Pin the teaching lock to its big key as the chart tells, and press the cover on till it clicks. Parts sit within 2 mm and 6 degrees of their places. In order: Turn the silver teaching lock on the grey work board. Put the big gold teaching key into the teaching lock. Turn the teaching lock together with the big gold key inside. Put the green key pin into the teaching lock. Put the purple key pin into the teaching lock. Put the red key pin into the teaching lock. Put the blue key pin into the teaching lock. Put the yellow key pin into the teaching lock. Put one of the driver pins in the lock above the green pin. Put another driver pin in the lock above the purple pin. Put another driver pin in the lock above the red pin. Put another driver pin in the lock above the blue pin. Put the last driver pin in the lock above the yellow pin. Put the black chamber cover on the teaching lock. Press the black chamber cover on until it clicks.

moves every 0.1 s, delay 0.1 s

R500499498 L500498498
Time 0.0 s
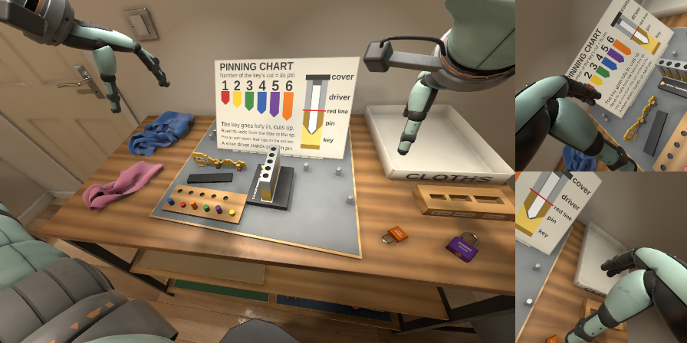C547 R552549314500600500553500585081t513490603i518589604m503590605e583488234 L446534335500600500448500415081t513510603i518411604m503410605e382539293 E532538

L501498498
L502499499
R501498499 L505500499500501500500
L508500500500503500500e504500506
L511500501499503500500e506501510
L514501501499503500500e508500512
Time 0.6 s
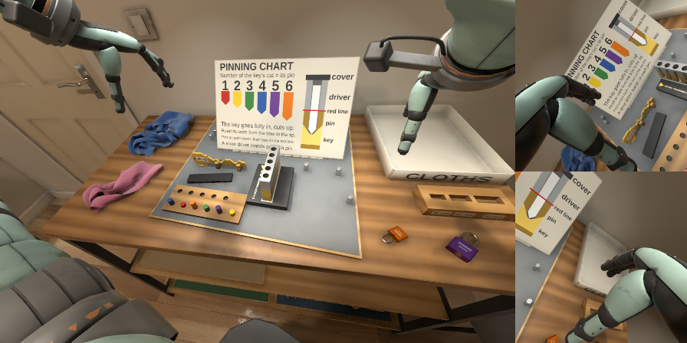C547 R553549314500600500553500585081t513490603i518589604m503590605e583488234 L449535336500600499445500416081t513510603i518411604m503410605e384538296 E532538

L516501501499504501500e508497511
L518501501500505501500e509495511
L519500501500505501500e510495512
L519499502500504502500e511493512
L518498502501504502500e511490510
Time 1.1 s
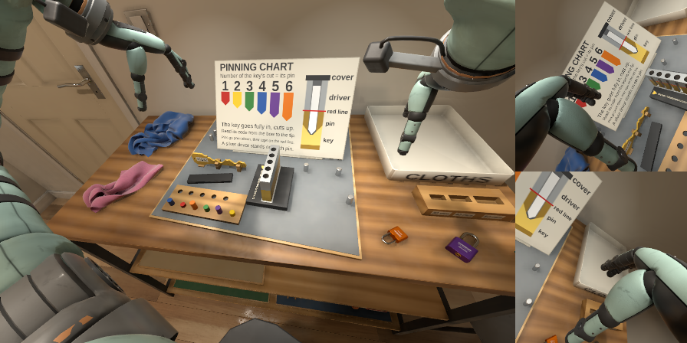C547 R552549314500600500553500585081t513490603i518589604m503590605e583488234 L458536337498600498439497421081t513510603i518411604m503410605e389535302 E532538

L517497502501503502500e509488507
L515496501501502502500e509487506
L512495501501501502500e508489505
L509493503502500501500e506488502
L505493504502499501500e505488500
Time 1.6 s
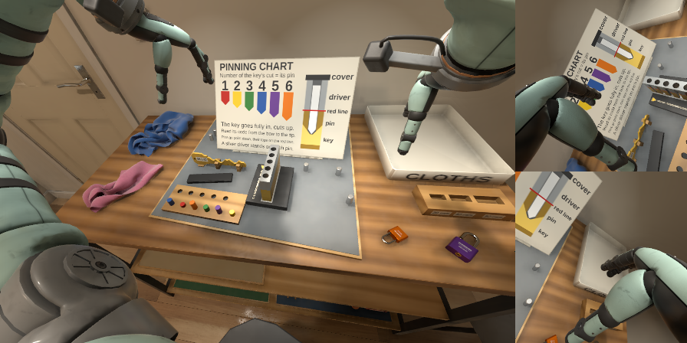C547 R552549314500600500553500585081t513490603i518589604m503590605e583488234 L466535339492600499436495423081t513510603i518411604m503410605e394527304 E532538

L502492503502498501500e503489498
R500499498 L499492503502497500500e501490496
L497492504501496499500e499491494
L495493504501496499500e498493494
L493494503501496498500e497496493
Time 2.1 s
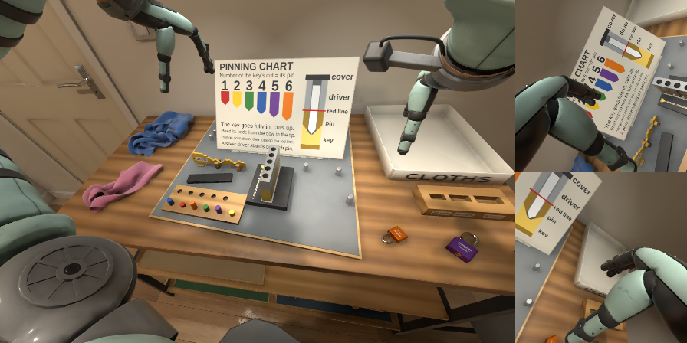C547 R552549314500600500553500585081t513490603i518589604m503590605e583488234 L466532342492600501440496420081t513510603i518411604m503410605e394521301 E532538

L492494503500496498500e496498493
L491495503500496498500e496499495
L492496503500497497500e495501495
L494497501500498497500e496502496
L495498500500498497500e497502497
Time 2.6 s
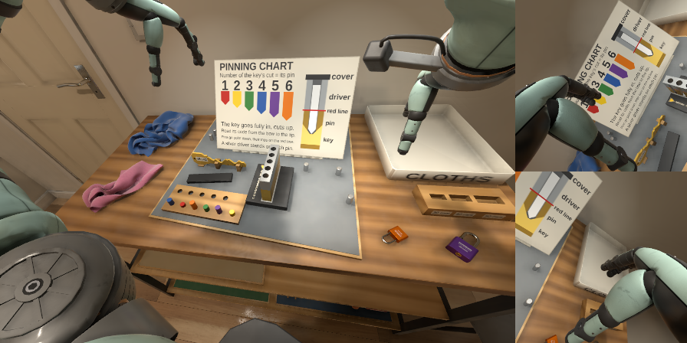C547 R552549314500600500553500585081t513490603i518589604m503590605e583488234 L462530345497600501445499416081t513510603i518411604m503410605e391521297 E532538

L496498500499498498500e498501498
L496498500499498499500e499501500
L498498500500499499500
L500498499
hold
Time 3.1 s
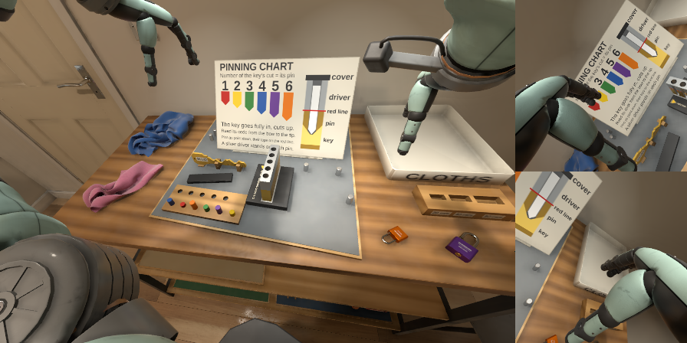C547 R552549314500600500553500585081t513490603i518589604m503590605e583488234 L460530346500600500448500415081t513510603i518411604m503410605e390522296 E532538

hold
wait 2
L500497497
hold
L501497497
hold
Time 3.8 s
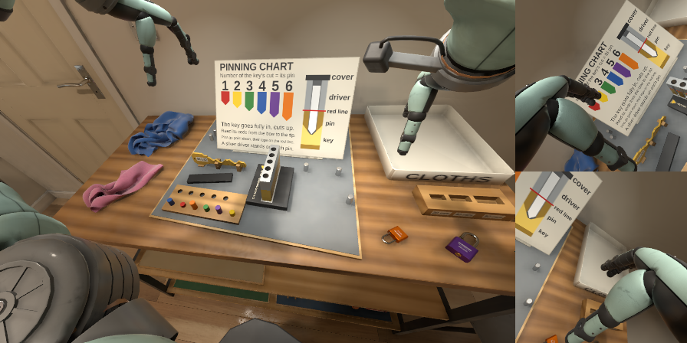C547 R552549314500600500553500585081t513490603i518589604m503590605e583488234 L460529345500600500448500415081t513510603i518411604m503410605e390521296 E532538

hold
hold
R499499498500500501500
R496500498500501505500
R490502497500503510500e502503502
R484504496499506516500e502503502
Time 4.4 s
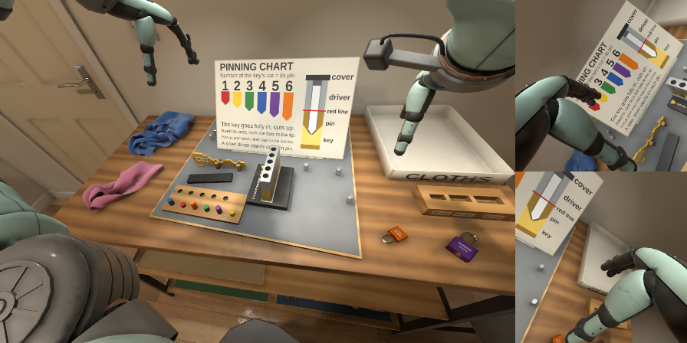C547 R550550314492600500554504584081t513490603i518589604m503590605e584488234 L460529345500600500448500415081t513510603i518411604m503410605e390521296 E532538

R478504496499508522500e505505503
R473501496498511528500e507506503
R468498496497514534500e508508503
R464493497495517539500e510510503
R462486498492521544500e511511503
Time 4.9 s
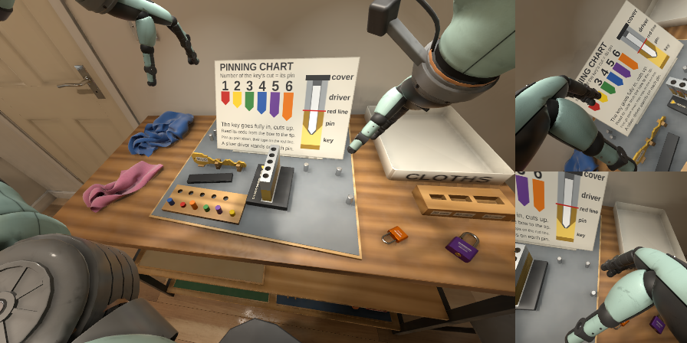C547 R532550313440580503560542568081t513490603i518589604m503590605e587491235 L460529345500600500448500415081t513510603i518411604m503410605e390521296 E532538

R463477501489525548500e513511502
R467468505486528552500e514513502
R474460509483531556500e515514502
R485455515479533559500e516516501
R498452520474535561500e516517501
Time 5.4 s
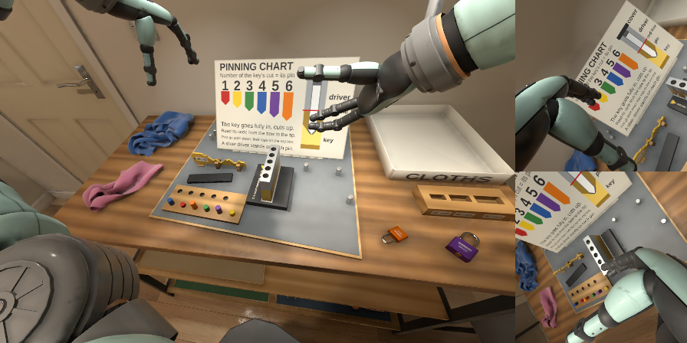C547 R514529319408501540510597522081t513490603i518589604m503590605e594497236 L460529345500600500448500415081t513510603i518411604m503410605e390521296 E532538

R513455524470536563500e517518501
R526460527467536565500e516517500
R538470526465534565500
R547483525463533565500
R554496522463534564500
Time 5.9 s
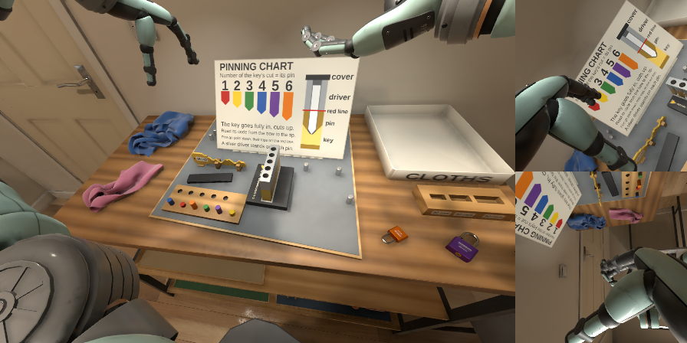C547 R532511336484476596411545497081t513490603i518589604m503590605e602505235 L460529345500600500448500415081t513510603i518411604m503410605e390521296 E532538

R558508518463535563500
R559520511465536561500e513520500
R557530502467538556500e513521500
R551537493468537550500e511518499
R542540484470536545500e509516499
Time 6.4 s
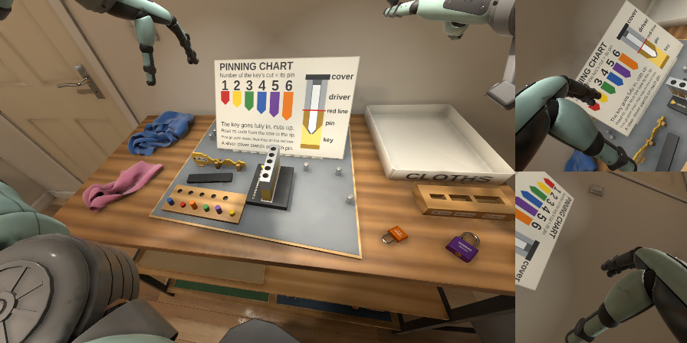C547 R564526340535556575431460561081t513490603i518589604m503590605e608514233 L460529345500600500448500415081t513510603i518411604m503410605e390521296 E532538

R533540477471534539500e508515499
R525537473473530532500e506513500
R518532471476526527500e506511498
R513526471479523522500e505508497
R509520473481519517500e503508500
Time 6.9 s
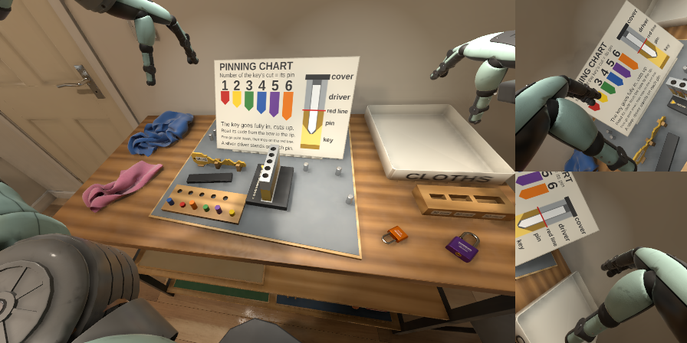C547 R577548325514597522499478598081t513490603i518589604m503590605e613521231 L460529345500600500448500415081t513510603i518411604m503410605e390521296 E532538

R506515477484515513500e503508500
R505511481488512509500e502505500
R503506486491508506500e501503501
R501503492495504503500
hold
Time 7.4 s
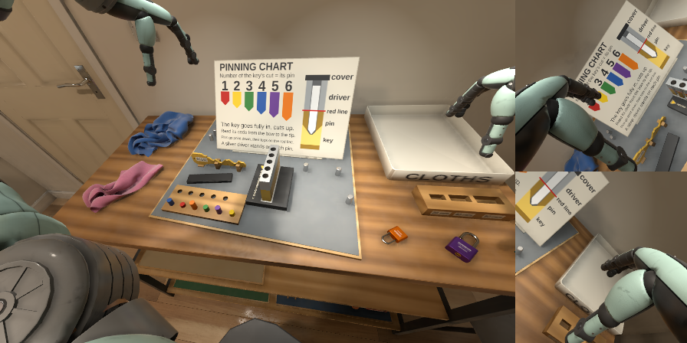C547 R578554316500600500520500598081t513490603i518589604m503590605e614523231 L460529345500600500448500415081t513510603i518411604m503410605e390521296 E532538

R500499498
hold
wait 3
R501497498
R501497497
hold
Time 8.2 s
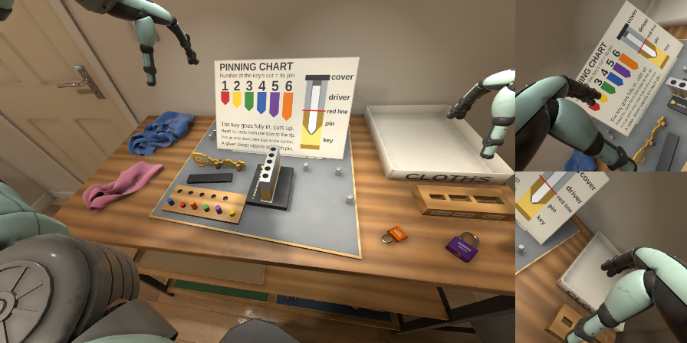C547 R578554315500600500520500598081t513490603i518589604m503590605e614523230 L460529345500600500448500415081t513510603i518411604m503410605e390521296 E532538

R500498498
hold
hold
B499502502
B495510510
B488522523
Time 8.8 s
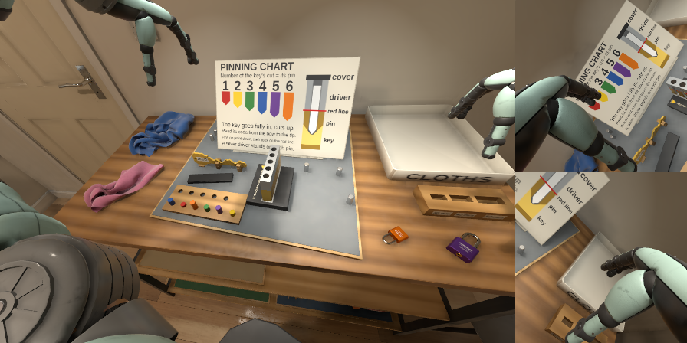C546 R578554315499600500520500598081t513490603i518589604m503590605e612523230 L459529345499600500448500415081t513510603i518411604m503410605e388521296 E532538

B482534536
B477543545
B474549550
B472550553
B473548551
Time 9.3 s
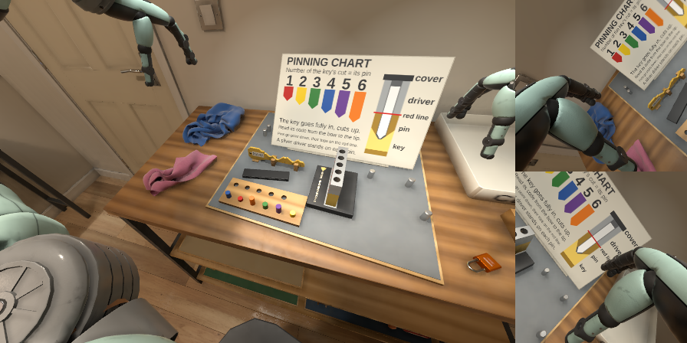C547 R578553315500600500520500598081t513490603i518589604m503590605e615523229 L459530345500600500448500415081t513510603i518411604m503410605e390521295 E532538

B477543545
B482534536
B488523524
B495510511
hold
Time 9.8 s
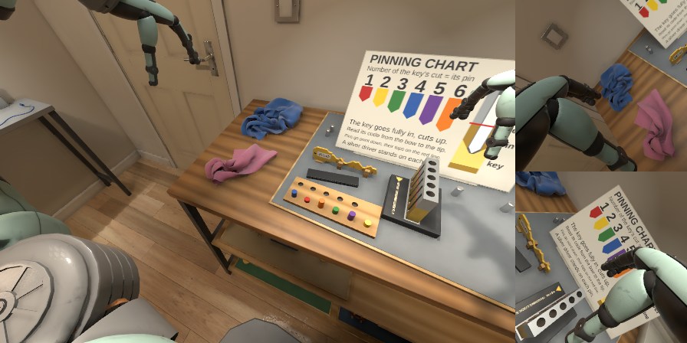C547 R580553315501600500520500598081t513490603i518589604m503590605e617524229 L461530345501600500448500415081t513510603i518411604m503410605e393521297 E532538

hold
hold
hold
hold
hold
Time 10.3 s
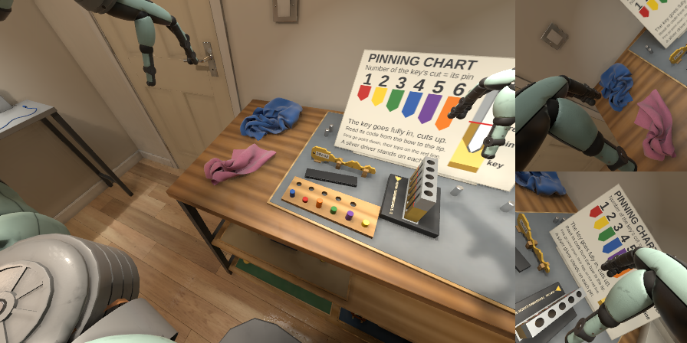C547 R578553315500600500520500598081t513490603i518589604m503590605e614523230 L460529345500600500448500415081t513510603i518411604m503410605e390522296 E532538

hold
hold
hold
hold
R499504499e501506503 L499504499e501503501
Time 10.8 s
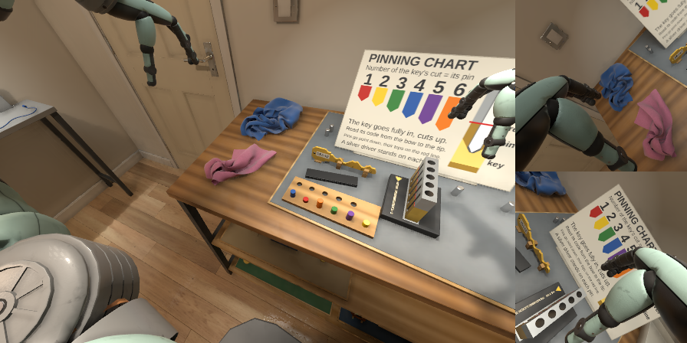C547 R578554315500600500520500598081t513490603i518589604m503590605e614523230 L460529345500600500448500415081t513510603i518411604m503410605e389521296 E532538

R500513500e503516505 L500513500e502510501
R502521501499500501500e505523506 L502520501499500501500e503514498
R503526501e506526506 L503524501e503515494
R501525500e507526506 L502524500e502515491
R500520498e506524506 L500519498e502512489
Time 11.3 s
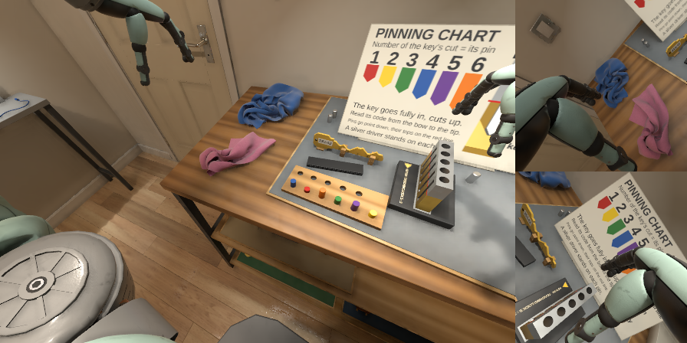C549 R575555311499600499519501598081t513490603i518589604m503590605e613523227 L456530340499600499448498414081t513510603i518411604m503410605e386516286 E532538

R499515497e505521505 L499516496e504509487
R499515496e505521505 L498516496e506507483
R499514497e505520506 L499514497e508507482
R500506497501500499500e503515505 L499506497501500499500e510505483
R499498497 L499499496e507499487
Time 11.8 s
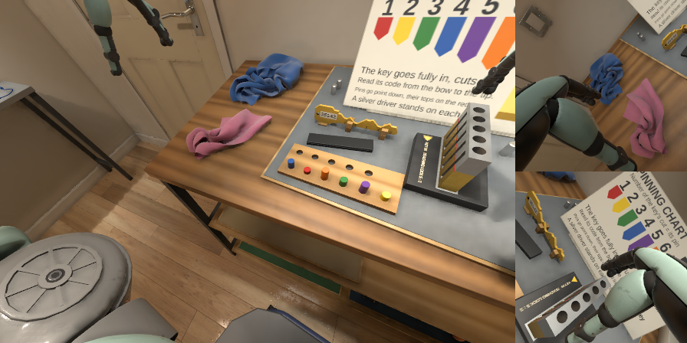C552 R569547303500600500518500598081t513490603i518589604m503590605e612518223 L450523331500600499449499414081t513510603i518411604m503410605e385504267 E532538

Le503496495
L498497497
hold
hold
E495498
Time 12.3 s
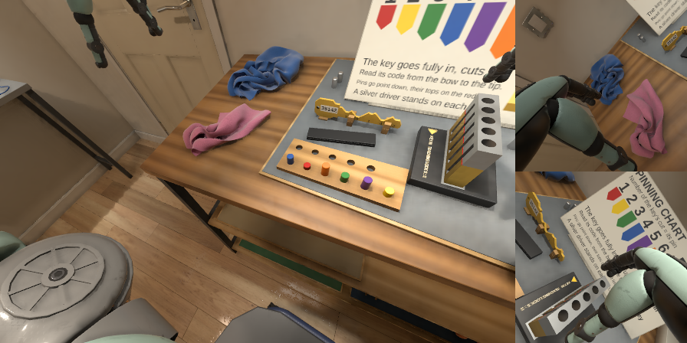C552 R569546303500600500518500598081t513490603i518589604m503590605e612517223 L450522331500600500449500414081t513510603i518411604m503410605e386503265 E532538

E475489
E444475
E411461
E386450
E375445
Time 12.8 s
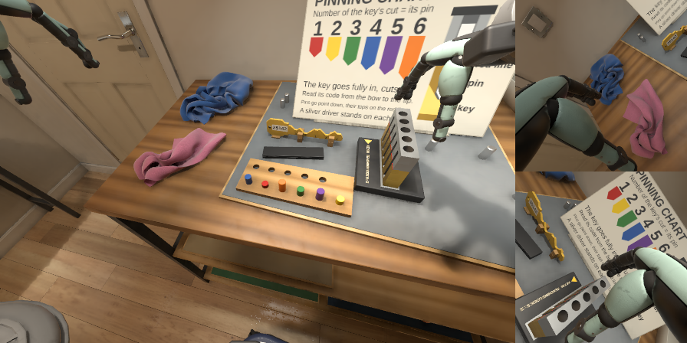C547 R542548319500600500486500599081t513490603i518589604m503590605e608519256 L420523308500600500479500402081t513510603i518411604m503410605e380505225 E513529

E381448
E402457
E436472
hold
hold
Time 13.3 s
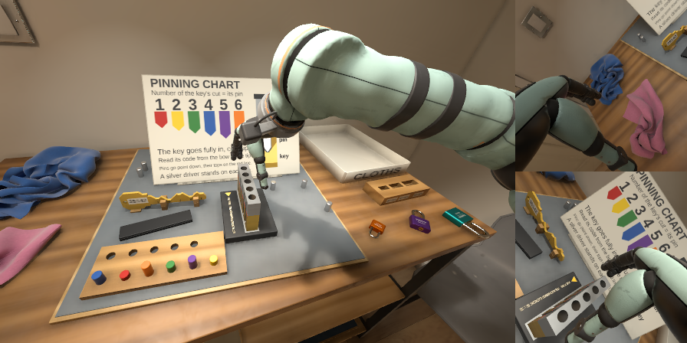C535 R497552325500600500443500582081t513490603i518589604m503590605e584523299 L393528261500600500525500403081t513510603i518411604m503410605e394509169 E485517

hold
hold
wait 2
R507496504 L502499499500503500500t500499500i500501500m500501500
R514493511499500501500 L504501499500507500500t500494501i500506501m500507500e489510505
R523489520498501502500 L505502499500512500500t500488501i500511501m500512500e483516507
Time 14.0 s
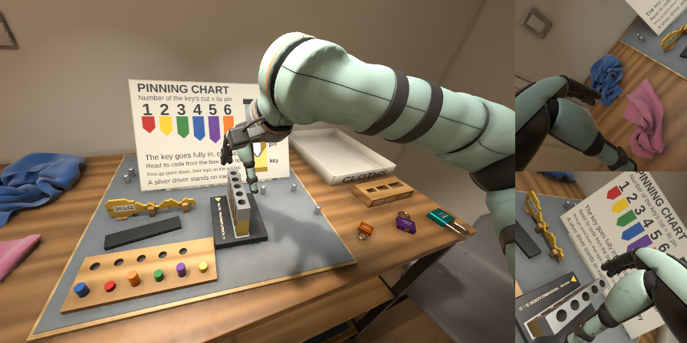C534 R498552327500600500442500582081t513490603i518589604m503590605e585524300 L393528260500600500523500403081t513509604i518412605m503411605e393511168 E484517

R530486528498501502500 L506503499500516500500t500485501i500514501m500512500e484515507
R534485531498501502500 L507504498500518500500t500488500i500512500m500512500
R533485530499501502500 L508504498500518500500i500506500
R526489522499501502500 L509504500500518500500t500490500i500506500
R517492514 L510504503500518500500t500497500i500501500
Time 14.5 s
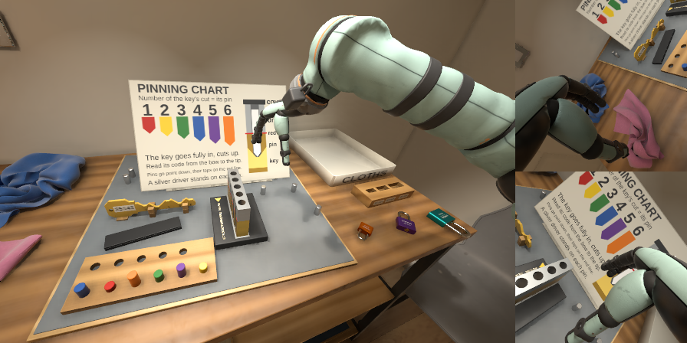C534 R513545342496600496444501583081t513490603i518589604m503590605e593526296 L396531260500600500491500400051t513492604i518429606m503428605e387518170 E484517

R508496507500500500500 L516505512500518500500t500496500i500502500m500502500
L523505521500518500500t501483497i500511499m500507499
L528506526500518499500t499500500i500502500m500502500
L531506529500518499500t500504500m500501500
R501498499 L531505530501518500500
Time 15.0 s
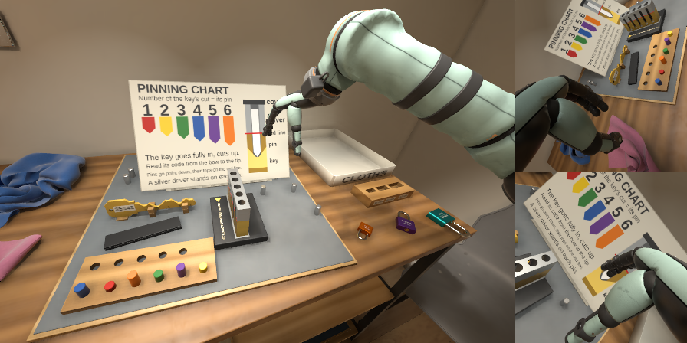C534 R516544345495600496444501583081t513490603i518589604m503590605e594526296 L408535270500600500457500410036t513483604i518435605m504433605e377524190 E484517

L531505530501518500500t500504500
L532505529500517499500
L532506529500517499500
L532506530501518499500
L531506530501518499500
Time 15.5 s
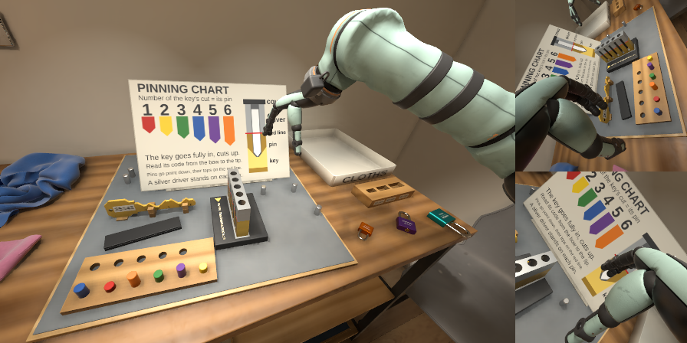C534 R516544345495600496444501583081t513490603i518589604m503590605e594526296 L425538287501600499429500429043t513489604i518433606m504433605e375534223 E484517

L531506529501518500500
L531505529501518500500
L531505530501518499500
L531506530502517499500
L531506529502517500500
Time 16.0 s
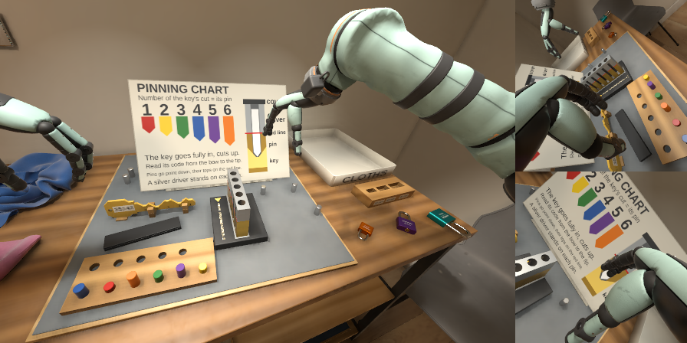C534 R516544345495600496444501583081t513490603i518589604m503590605e594526296 L442542304502600499409501459043t513489604i518433606m504433605e387539249 E484517

L530506529501518500500
L531506529501517499500
L533507527501514499500
L537509522501507500500
L542511517
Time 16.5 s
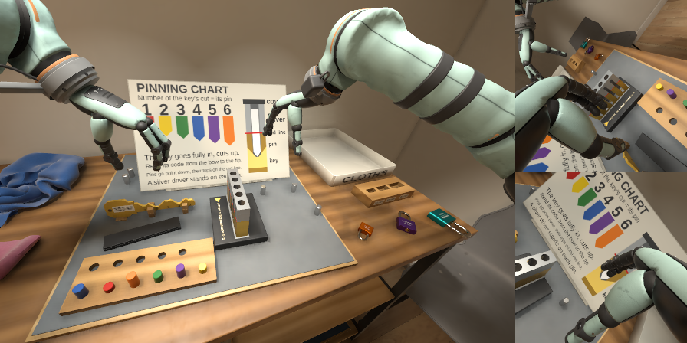C534 R516544345495600496444501583081t513490603i518589604m503590605e594526295 L461547320502600499401502488043t513489604i518433606m504433605e407540267 E484517

L545513514502496499500
L547514512502493499500
L547514511502492499500
L544513511501492499500
L534510509501494499500
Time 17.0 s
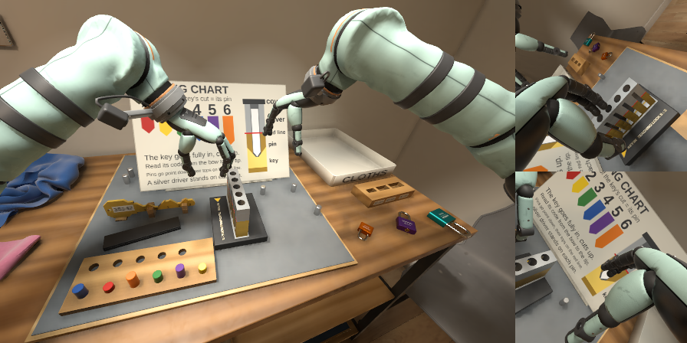C534 R516544345495600496444501583081t513490603i518589604m503590605e593526296 L487555328502600500402502480043t513489604i518433606m504433605e424543275 E484517

L522506505502496499500
L510502502501497499500
hold
hold
hold
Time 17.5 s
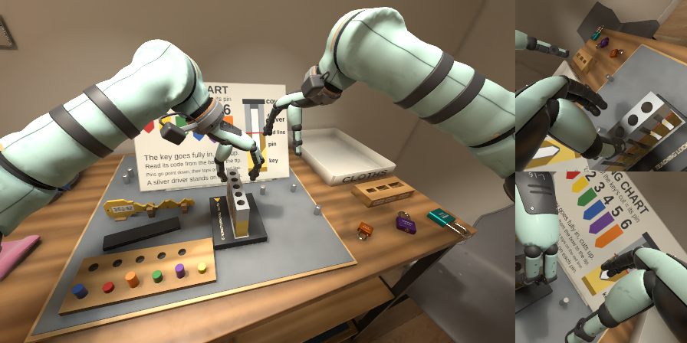C534 R516544345495600496444501583081t513490603i518589604m503590605e593526296 L496558331503600500403503475043t513489604i518433606m504433605e428544277 E484517

hold
hold
R499498498 L498498498
R497498498 L496498498
hold
L498499498
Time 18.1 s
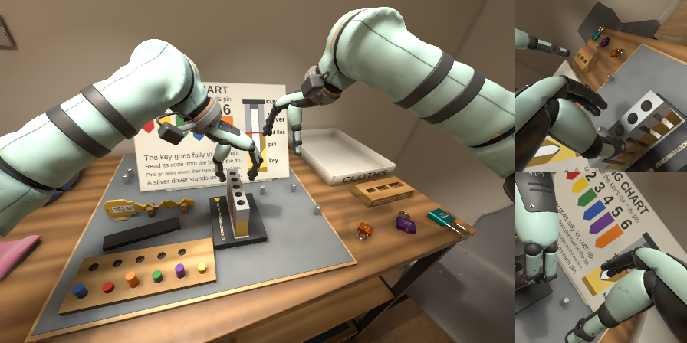C534 R516544345495600496444501583081t513490603i518589604m503590605e593526296 L495558331503600501403503475043t513489604i518433606m504433605e427544276 E484517

hold
hold
L500503498
L500509498
L501515499
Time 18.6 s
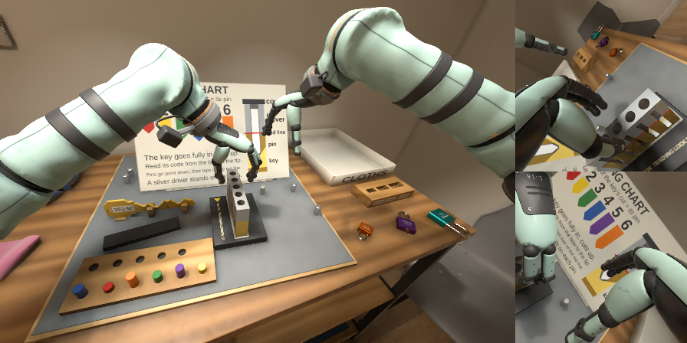C534 R516544345495600496444501583081t513490603i518589604m503590605e593526296 L495560331503600501403503475043t513489604i518433606m504433605e427546276 E484517

L501519499
L501517499
L500511499
L499505499
hold
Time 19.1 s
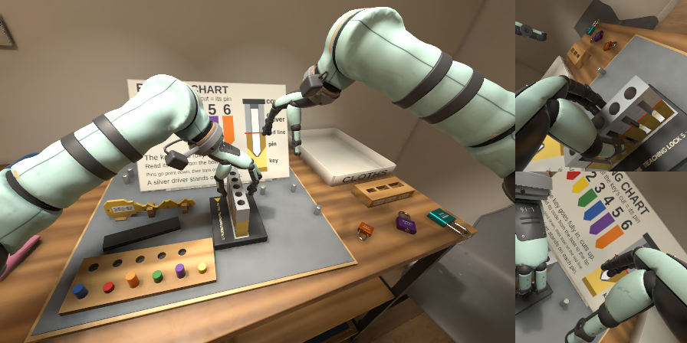C534 R516544345495600496444501583081t513490603i518589604m503590605e593526296 L496568331503600501403503475043t513489604i518433606m504433605e426551276 E484517

hold
Lt500497500i500503500m500503500
Lt500495500i500505500m500505500
Lt500495500i500505500
Lt500496500i500506500m500505500
Lt500496500i500506500m500505500
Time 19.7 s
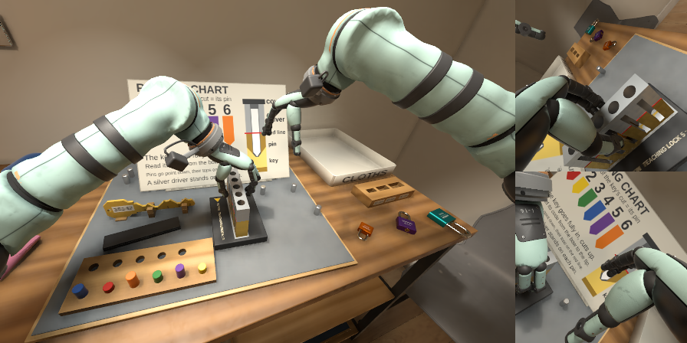C534 R516544345495600496444501583081t513490603i518589604m503590605e593526296 L495568331503600501403503475033t513484604i518438606m504438605e426551276 E484517

Lt500496500i500506500m500505500
Lt500496500i500506500m500505500
Lt500496500i500506500m500505500
Lt500496500i500502499m500505500
Lt500496500i500501499m500502500
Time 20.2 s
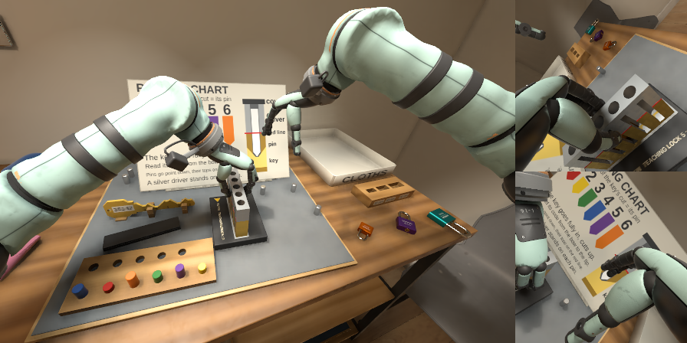C534 R516544345495600496444501583081t513490603i518589604m503590605e593526296 L495568331503600501403503475021t513479605i518445606m504445606e426551276 E484517

Lt500494499i500508498m500502499
Lt502480493i499517495m500507497
Lt504468486i499525490m500512495
Lt505466483i499526487m500513494
Lt506468484i499527488m501513495
L498498498500499501500
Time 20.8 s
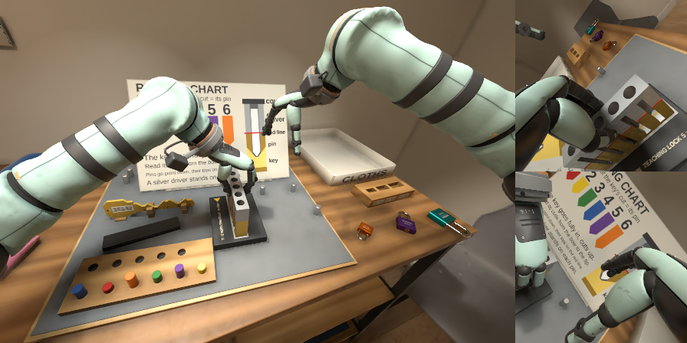C534 R516543345495600496444501583081t513490603i518589604m503590605e593526296 L496569331503600501403503475014t511474603i517447605m503447605e426551276 E484517

Li499527487
hold
L499498497
hold
L499496497
L499495497500501501500
L498492496
L498489496
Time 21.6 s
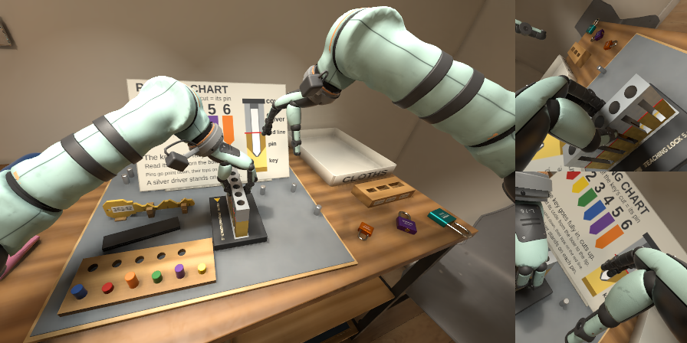C534 R516544344495600496444501583081t513490603i518589604m503590605e593526295 L496568331503600501403503474014t512474603i518447606m504447605e426551276 E484517

L498488496
L498487496501501501500
hold
L498487495
hold
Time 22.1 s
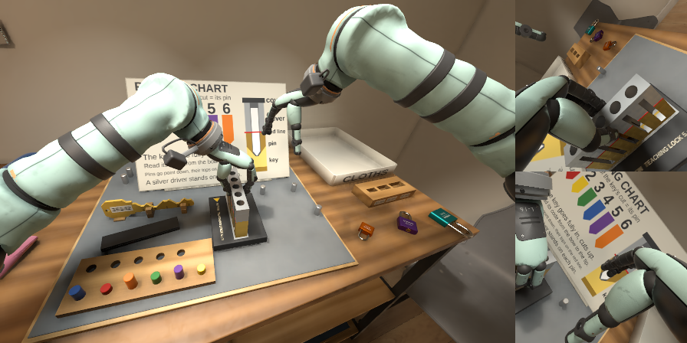C535 R516543344495600496444501583081t513490603i518589604m503590605e593525294 L495568330503600501403503475015t512474604i518447606m505447606e425551275 E484517

L499487496
hold
L501487496500499501500
L502487496500497501500
L504487496500495500500
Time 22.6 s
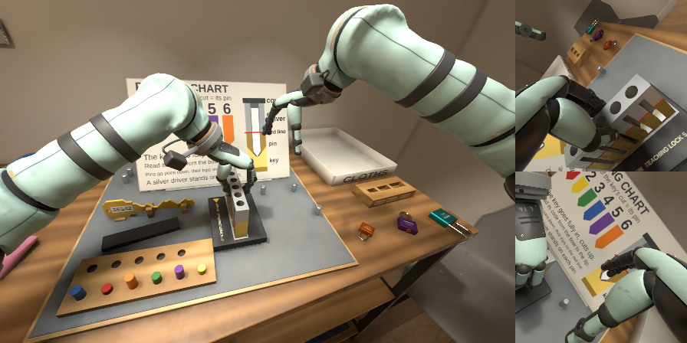C535 R516543344495600495444501583081t513490603i518589604m503590605e593526294 L496568330503600501404503473015t512475604i518448606m505447606e426550275 E484517

L506487496501493500500
L506487495501493501500
L507487495500493501500
L506488495500494501500
L504488496500496500500
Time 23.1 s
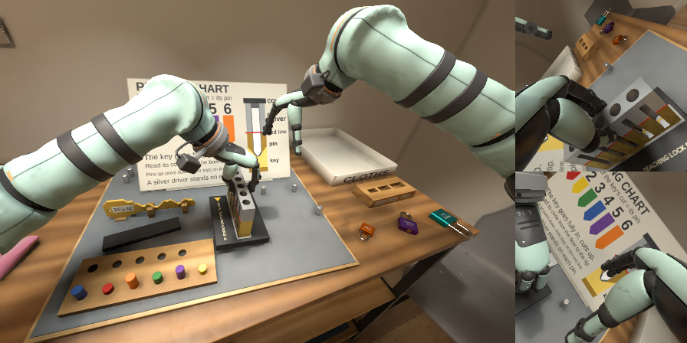C535 R516543344495600496444501583081t513490603i518589604m503590605e594526294 L498567330502600501408503461014t510475604i519449606m505447606e426549275 E484517

L502489497500498500500
L501489497
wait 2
L500488497
L500486497
L500484497
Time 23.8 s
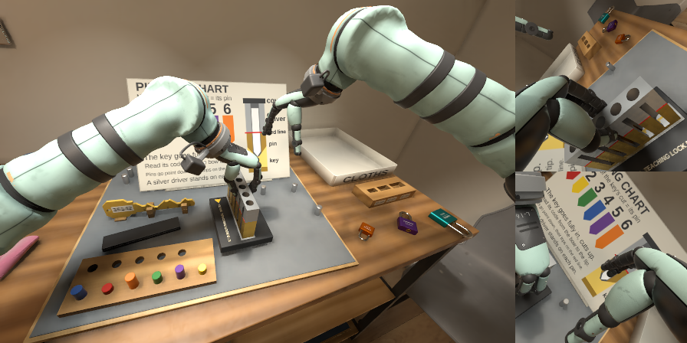C535 R516543344495600495444501583081t513490603i518589604m503590605e593526294 L499567330503600501408503460014t511475604i519449606m505447606e425549275 E484517

L500483497
L500482496
L499483496
Lt505466483
L499476496
